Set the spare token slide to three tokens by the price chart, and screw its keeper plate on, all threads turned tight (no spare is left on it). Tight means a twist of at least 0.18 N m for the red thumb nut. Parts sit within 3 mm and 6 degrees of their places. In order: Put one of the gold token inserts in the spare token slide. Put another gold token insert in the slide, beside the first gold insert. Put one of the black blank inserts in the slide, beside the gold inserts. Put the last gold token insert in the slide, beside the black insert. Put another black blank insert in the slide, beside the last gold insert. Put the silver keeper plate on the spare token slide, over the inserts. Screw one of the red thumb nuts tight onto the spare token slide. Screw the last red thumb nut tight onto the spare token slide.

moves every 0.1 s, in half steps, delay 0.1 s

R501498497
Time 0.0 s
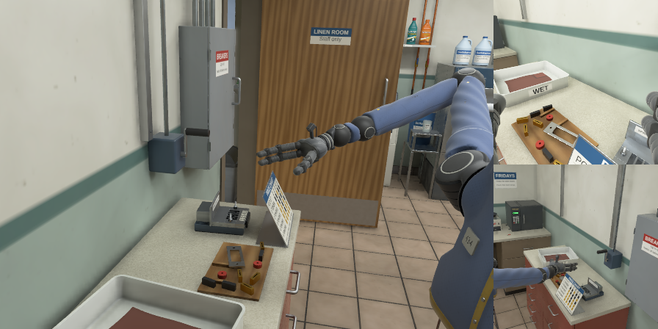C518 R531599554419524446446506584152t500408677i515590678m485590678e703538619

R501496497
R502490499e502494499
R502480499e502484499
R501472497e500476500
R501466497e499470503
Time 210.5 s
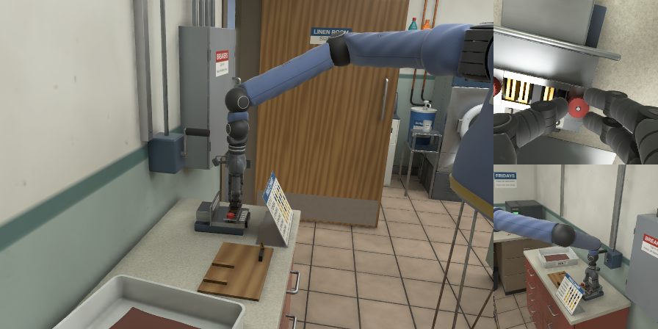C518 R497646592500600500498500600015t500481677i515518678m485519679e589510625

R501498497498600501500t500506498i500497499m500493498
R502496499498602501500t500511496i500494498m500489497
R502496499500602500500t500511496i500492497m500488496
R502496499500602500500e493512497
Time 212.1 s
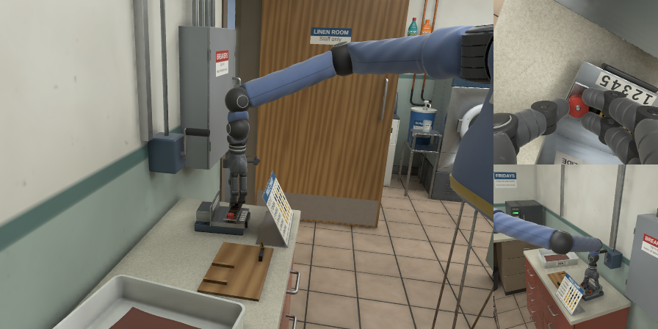C518 R498646593500600500513500401012t500482676i515517677m485517678e593519626

R503496498498600501500
R505496497498596501500e503508501
R505496497499596498500
R502496496499596498500
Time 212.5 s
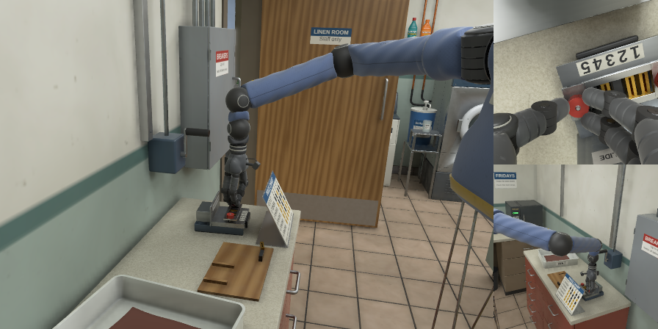C518 R498646593500600500452500412012t500482676i515516677m485517678e594520627

R502498496498598501500
R504496495498596501500e503506501
R504496495500596500500
R501496494500598500500
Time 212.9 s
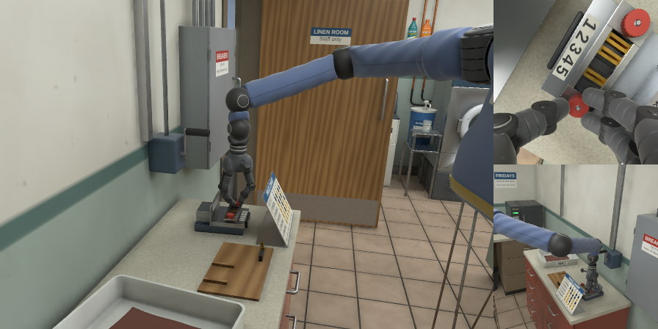C518 R498646593500600500404500472012t500482676i515517677m485517679e594522627

R501496494500598500500
R502496496498596501500e496508498
R502496496498596501500
R502496496500588500500
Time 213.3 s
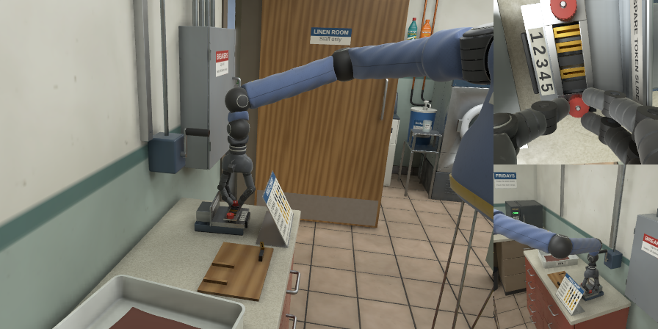C518 R498646592500600500409500541012t500482676i515516677m485517678e594524627

R502498496500572500500
R501496497500546500500
R502496496500520500500
hold
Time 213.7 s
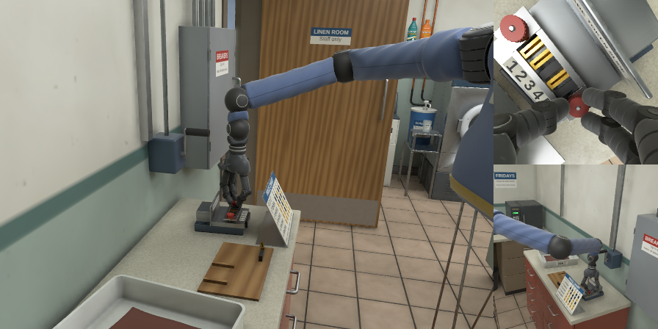C518 R498646592500600500436500577012t500482676i515516677m485517679e594525626

hold
R503494498500510500500t500507497i500496498m500493497
R503492498500516500500t500502499i500499499m500498499
R503490498500502500500t500499500i500501500m500501500
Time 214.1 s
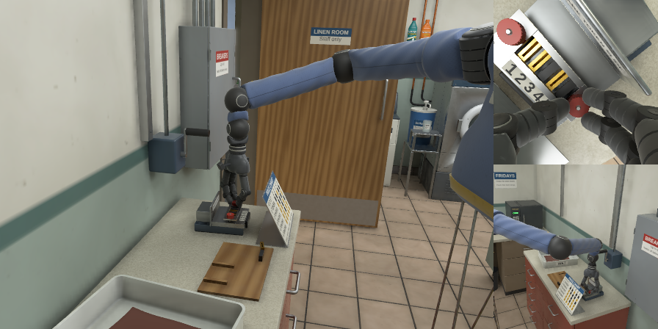C518 R498646592500600500438500579012t500482676i515517677m485517679e594525626

R503486498501478502500t500498500i500502500m500502500
R503484498501444502500t500496500i500503500m500503500e498488501
R503484498500416500500m500504500e498486501
R502484499500402500500t500497500i500503500e492490498
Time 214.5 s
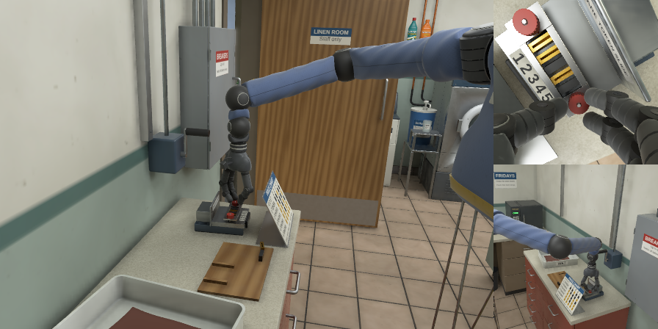C518 R498644592500600500421500562018t500479676i515519677m485520679e595524627

R501486502502400499500i500502501e497492499
R501488502503400501500i500502501e497492499
R503494501500402500500t500499501e500496500
R502494499500402500500m500500499
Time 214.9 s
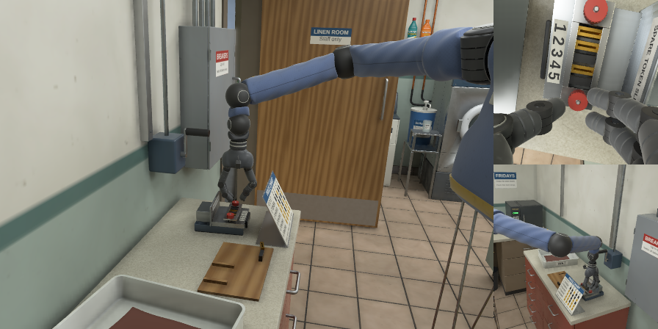C518 R498642593500600500400500503023t500477676i515522678m485523679e595521627

R502496499500402500500
R502496499503400501500
R500498500503400501500e488492496
R499498498500400500500
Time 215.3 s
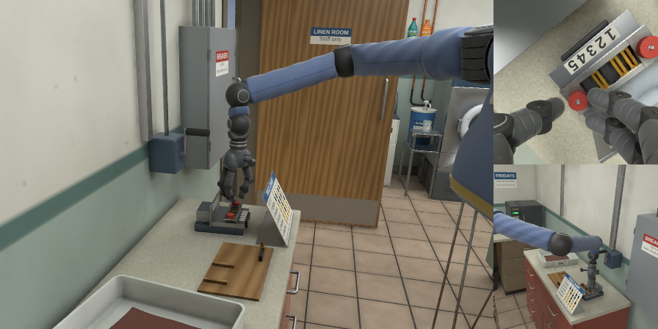C518 R498642593500600500429500429024t500476677i515522678m485522678e595521627

R499494498500400500500
R502496499501400502500
R499496498501400502500e488492496
R499496498502400499500
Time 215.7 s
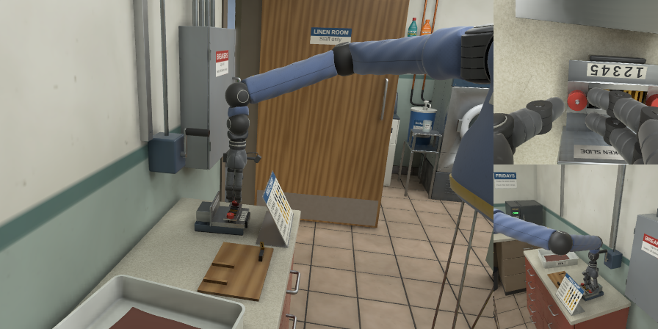C518 R498642593500600500495500400024t500476677i515522678m485522678e594519627

R498494497503400501500
R501496497501400502500
R501496497500400500500
R502496496500400500500e491492496
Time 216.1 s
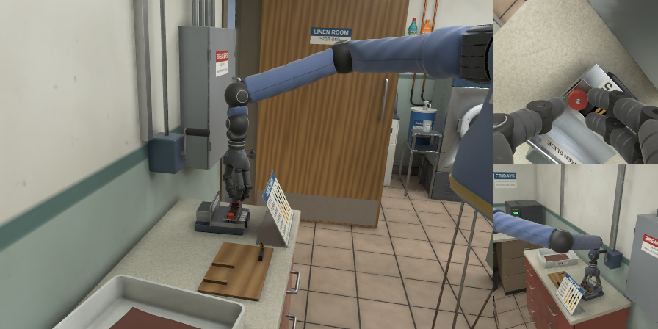C518 R497642593500600500563500422024t500476677i515522678m485522678e593517627

R501498494501400502500
R501496494501400502500
R502496496503400501500
R502500496502400499500e487492494
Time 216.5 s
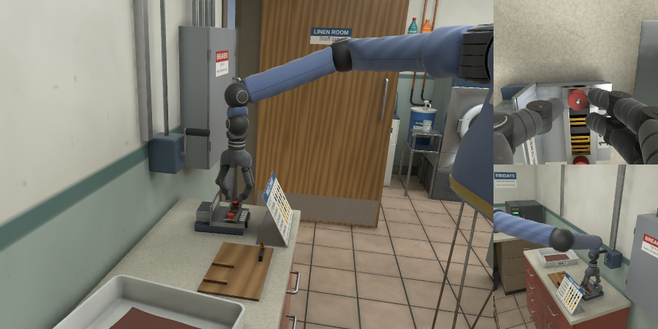C518 R497642593500600500599500484024t500476677i515522678m485522678e592515626

R502504496500400500500
R501504494501412502500
R504506495501428502500
R502502496500456500500
